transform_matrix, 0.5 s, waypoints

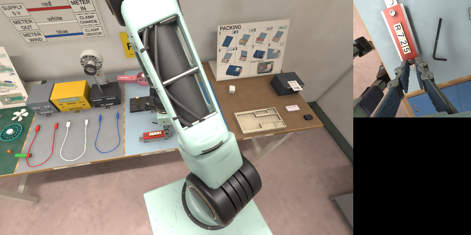R 375 15 53, 1 -1 -100, 97 -25 1, 15. Base. Camera -13 110 754, 52 -19 -83, -35 -94 0
matrix: 0.253 0.968 0.011 0.375 0.968 -0.253 -0.008 0.015 -0.005 0.012 -1.000 0.053; gripper: 0.015
base: 0.000 0.000 0.000

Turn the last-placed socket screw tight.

matrix: -0.622 0.783 0.012 0.383 0.783 0.622 -0.009 0.016 -0.014 0.004 -1.000 0.053
